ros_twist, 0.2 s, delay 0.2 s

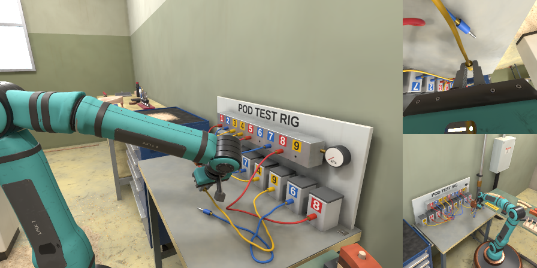R 431 -123 87, 23 60 -77, -93 36 1, 14. Camera -61 -607 479, 68 68 -28, 70 -71 -2

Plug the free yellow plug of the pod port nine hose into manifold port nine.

twist: {linear: {x: -0.018, y: -0.079, z: 0.113}, angular: {x: -0.04, y: 0.00, z: -0.70}}
gripper: {position: 0.000}
